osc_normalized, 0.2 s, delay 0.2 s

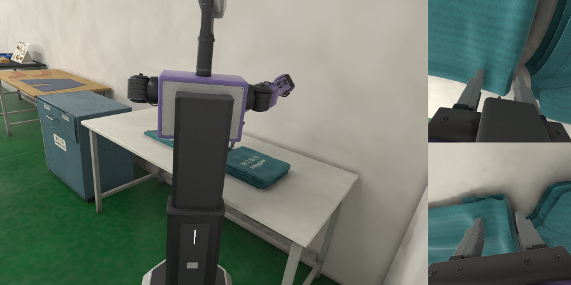R 488 -210 50, 7 7 -99, -69 -72 -10, 52. L 354 -77 51, 7 7 -99, -69 -72 -10, 53. Base. Camera -1050 69 696, 92 -11 -38, -9 -99 9

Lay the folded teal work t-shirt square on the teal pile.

[0.140, 0.154, 0.061, -0.018, 0.009, -0.007, -0.24, 0.143, 0.156, 0.066, -0.018, 0.023, -0.004, -0.25, 0.000, 0.000, 0.000]
